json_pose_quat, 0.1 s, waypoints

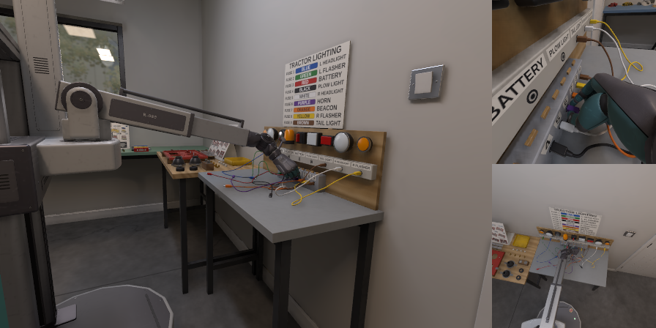R 862 -211 824, 64 0 -77, -16 -98 -13, 0, tips 12 38 121, 16 63 122, 7 32 70, -8 29 65, -17 31 56. Base. Camera 19 -1008 1074, 56 81 -17, 83 -56 2
{"arm": {"position": [0.862, -0.211, 0.824], "rotation": [0.034, -0.936, 0.099, -0.336], "gripper": 0.000, "thumb": [0.012, 0.038, 0.121], "index": [0.016, 0.063, 0.122], "middle": [0.007, 0.032, 0.070], "ring": [-0.008, 0.029, 0.065], "little": [-0.017, 0.031, 0.056]}, "base": [0.000, 0.000, 0.000]}

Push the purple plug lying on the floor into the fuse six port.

{"arm": {"position": [0.844, -0.204, 0.843], "rotation": [0.031, -0.936, 0.096, -0.338], "gripper": 0.001, "thumb": [0.012, 0.035, 0.120], "index": [0.015, 0.067, 0.122], "ring": [-0.008, 0.029, 0.064], "little": [-0.016, 0.031, 0.056]}, "base": [0.000, 0.000, -0.001]}
